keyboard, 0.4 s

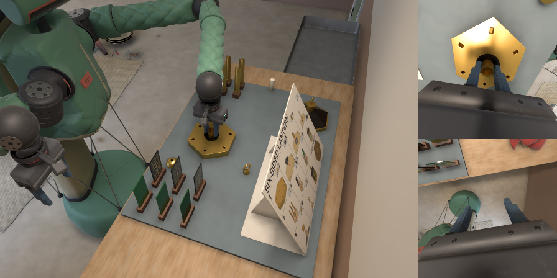R -393 644 422, 0 100 0, -30 0 -96, 72. L -20 845 781, 0 100 1, -89 0 46, 29. Base. Camera 918, -3 75 66, 100 3 0

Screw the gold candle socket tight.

L> d1 f1 e12 x28
